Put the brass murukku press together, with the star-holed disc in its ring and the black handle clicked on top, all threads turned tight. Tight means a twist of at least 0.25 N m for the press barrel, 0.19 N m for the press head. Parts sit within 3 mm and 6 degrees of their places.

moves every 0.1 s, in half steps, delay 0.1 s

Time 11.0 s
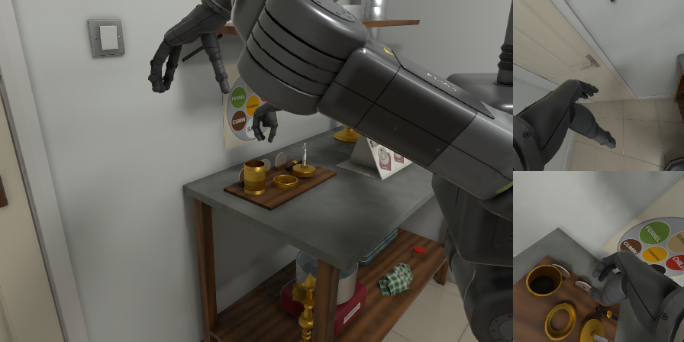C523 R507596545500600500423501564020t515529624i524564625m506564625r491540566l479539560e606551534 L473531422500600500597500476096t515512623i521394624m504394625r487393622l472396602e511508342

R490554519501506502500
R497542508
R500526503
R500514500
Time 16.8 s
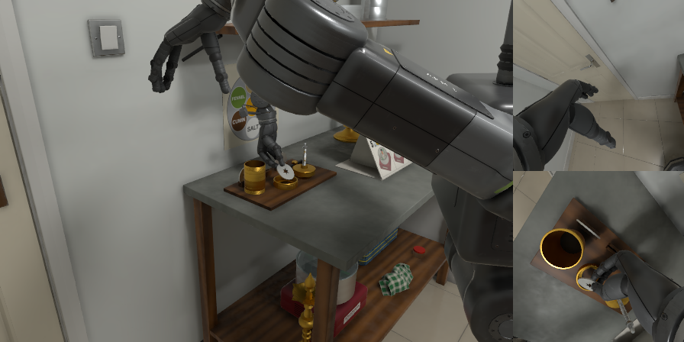C523 R519614535558563448453578542000t515540624i524553625m506553625r490543556l478542551e577558526 L473531422500600500597500476096t515512623i521394624m504394625r487393622l472396602e511508342

R506520495
R506518495501500502500t501511496i498494498m500495498
R506516495t500504499i499498499m500498499
R506512495t500499500i500501500m500501500
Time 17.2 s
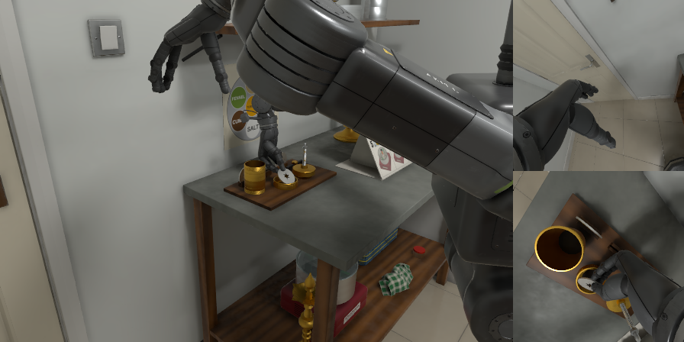C523 R520618534558563448453578542000t515540624i524553625m506553625r490543556l478542551e578560526 L473531422500600500597500476096t515512623i521394624m504394625r487393622l472396602e511508342

R503506495t500499500
Rt500498500i500502500m500502500
Rt500498500i500502500m500503500
Rt500495500i500506500m500507501r500499501l500499501
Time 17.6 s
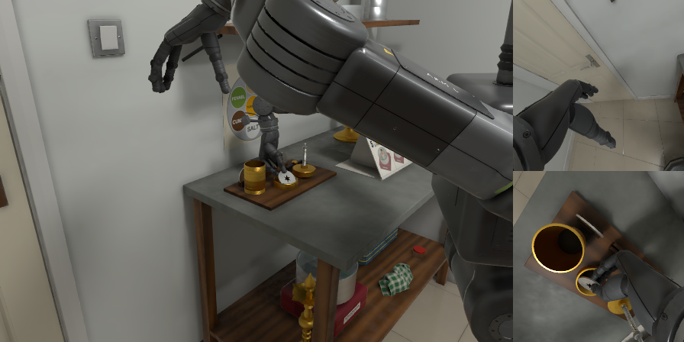C523 R520619534558563448453577542002t515537624i524555625m506553624r490543556l478542551e579561526 L473531422500600500597500476096t515512623i521394624m504394625r487393622l472396602e511508342

Rm500509501r500497503
Rt500497500m500510502r500498506l501498505
Rm501511502l501499504
Rm501512503r500500503l501499506
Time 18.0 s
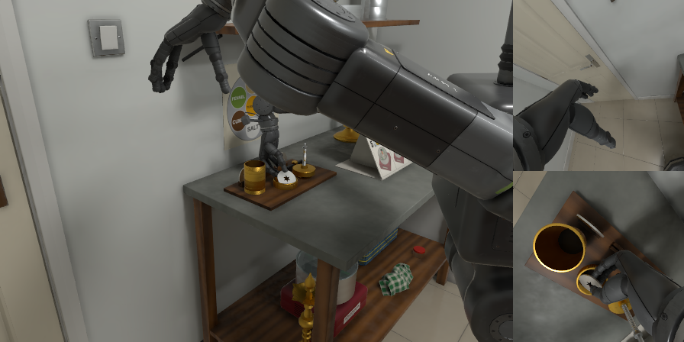C523 R520619534557563448453577542010t515533624i524560625m506555623r490540560l478540554e579560526 L473531422500600500597500476096t515512623i521394624m504394625r487393622l472396602e511508342

Rm501512504r500500502
Rm501513504r500500502l500499504
R502502499m501513505r500500502l500500502
Rm501514505r500500502l500500501
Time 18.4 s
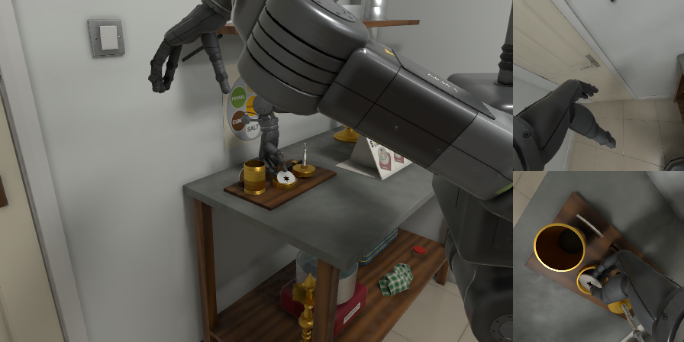C523 R520619534557564448453577542011t515533624i524561626m506557623r490540564l478539559e579560526 L473531422500600500597500476096t515512623i521394624m504394625r487393622l472396602e511508342

Rr500500502
Rm500514504
Rm500514504
Rm500515504
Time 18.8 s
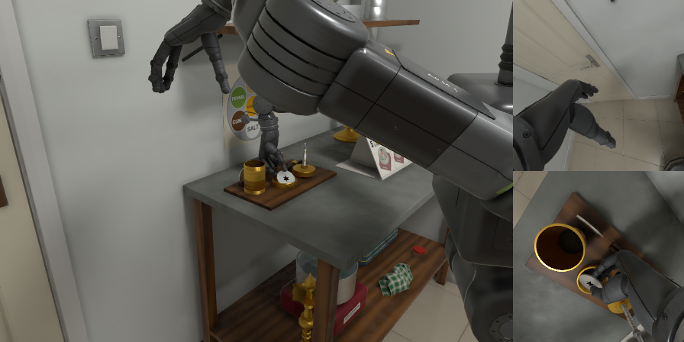C523 R520618534557564448453577543012t515533624i524561626m506558624r490540566l478539559e579560526 L473531422500600500597500476096t515512623i521394624m504394625r487393622l472396602e511508342

hold
Rm501516504
hold
Rm501516505
Rm501516505
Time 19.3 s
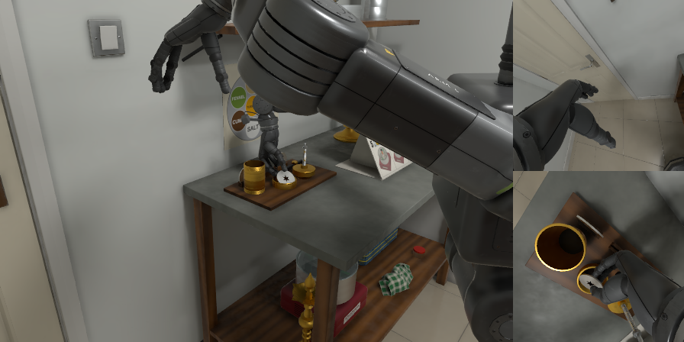C523 R520618534557564449452577543012t515533624i524561626m506559624r490540566l478539559e579560526 L473531422500600500597500476096t515512623i521394624m504394625r487393622l472396602e511508342

hold
Rm501516504
hold
hold
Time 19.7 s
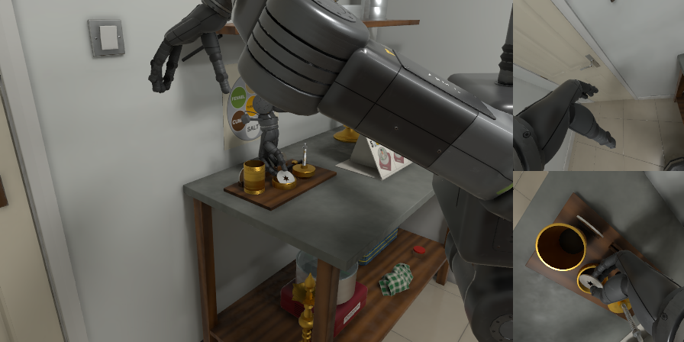C523 R520618534557564449452577543013t515533624i524561626m506560626r490540566l478539559e579560526 L473531422500600500597500476096t515512623i521394624m504394625r487393622l472396602e511508342

hold
hold
hold
hold
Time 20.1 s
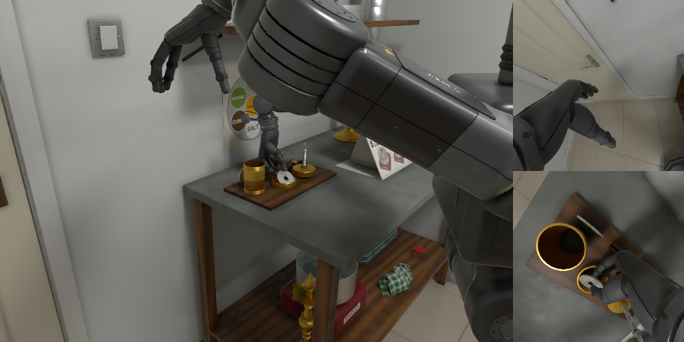C523 R520618534557564449452577543013t515533624i524561626m506560626r490540566l478539559e579560526 L473531422500600500597500476096t515512623i521394624m504394625r487393622l472396602e511508342

Rm500516503
hold
hold
hold
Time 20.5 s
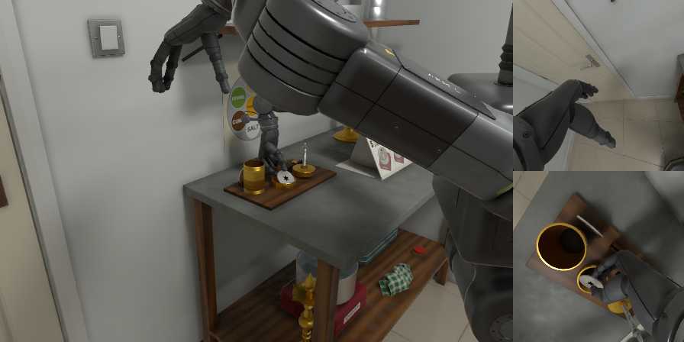C523 R520618534557564449452577543013t515533624i524561626m506560625r490540566l478539559e579560526 L473531422500600500597500476096t515512623i521394624m504394625r487393622l472396602e511508342

hold
hold
R494494508t500501500i500499500m501509503
R482480516500502500500t500497500i500503500m501513502
R473468512505508506500t500491500i500509500m500518501
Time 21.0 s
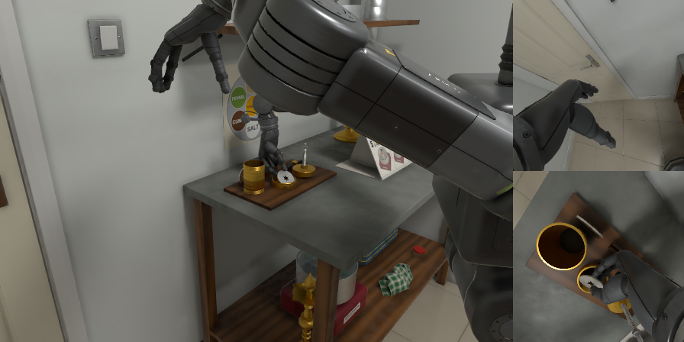C523 R520618534557564449453577543014t515533624i524561626m506562626r490540566l478539559e578560526 L473531422500600500597500476096t515512623i521394624m504394625r487393622l472396602e511508342

R473460499513514512500t500486500i500514500m500513498
R474456482525524523500t500483500i500517500m500509498
R477454470534532531500t500482500i500517500m500509499e560476530
R476456463541536533500t500482500i500517500m500512500
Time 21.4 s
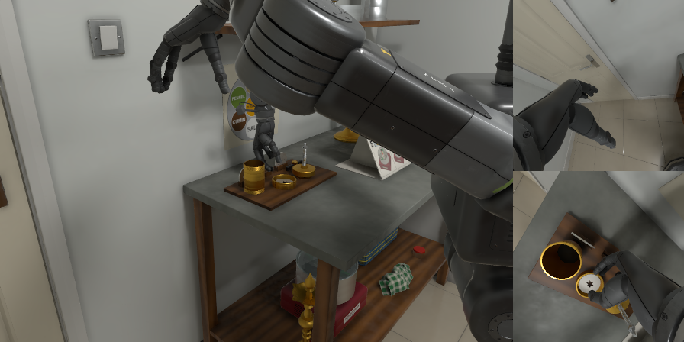C523 R513612535547573450451569554042t515520624i524575626m507580626r490540566l478539559e580557527 L472531422500600500597500476096t515512623i521394624m504394625r487393622l472396602e511508342

R471456459543538532500t500483500i500516500m500514500
R467460458545538528500
R465460456548538525500
R469466458547538521500
